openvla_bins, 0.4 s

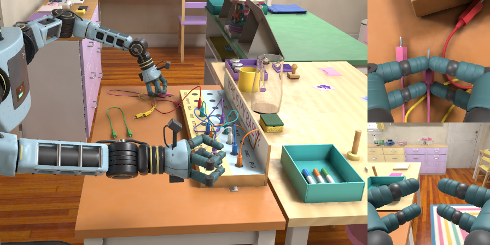R 92 75 959, 100 -2 9, 9 42 -90, 19, tips 19 -18 109, 19 18 109, -19 18 109, -19 -18 109. L -88 -105 1847, 40 86 32, -18 41 -89, 0, tips 19 7 108, 19 -7 108, -19 -10 108, -19 10 108. Base. Camera 696, 2 -91 -42

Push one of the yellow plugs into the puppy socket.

128 128 128 128 128 128 43 128 128 128 128 128 128 128 128 128 128 128 128 99 124 131 126 137 132 0 128 128 128 128 128 128 128 128 128 128 128 128 128 128 128
